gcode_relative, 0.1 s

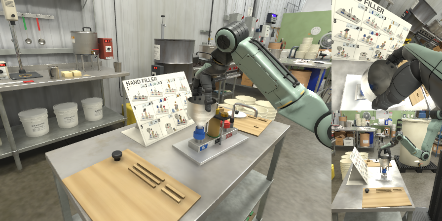R 552 69 219, 1 -2 -100, 87 -50 1, 102, tips 19 -4 149, 31 117 150, 8 117 150, -13 52 67. Base. Camera 121 613 437, 71 -60 -36, -64 -77 3

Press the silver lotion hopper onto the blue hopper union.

G91 G1 X0.0 Y0.0 Z0.0 A0.0 B0.0 C0.0 S87.6
